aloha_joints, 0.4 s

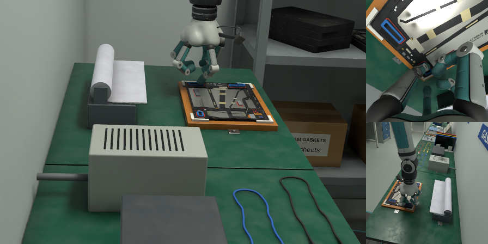R joints -10 61 104 0 15 1, 526 80 39, 0 0 -100, 99 15 0, 21, tips 0 -2 147, 26 -8 108, 16 22 108, -15 22 108, -26 -8 108. Torso joints 866. Base. Camera 503 1506 488, 4 -93 -37, -100 -6 6
[-0.168, 1.062, 1.812, 0.005, 0.269, 0.013, 0.13, 0.000, -0.002, 0.147, 0.026, -0.008, 0.108, 0.016, 0.022, 0.108, -0.015, 0.022, 0.108, -0.026, -0.008, 0.108, 0.866, 0.000, 0.000, 0.000]

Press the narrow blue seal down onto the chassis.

[-0.168, 1.011, 1.921, 0.007, 0.211, 0.012, 0.13, 0.000, -0.001, 0.147, 0.026, -0.008, 0.108, 0.016, 0.022, 0.108, -0.015, 0.022, 0.108, -0.026, -0.008, 0.108, 0.866, 0.000, 0.000, 0.000]
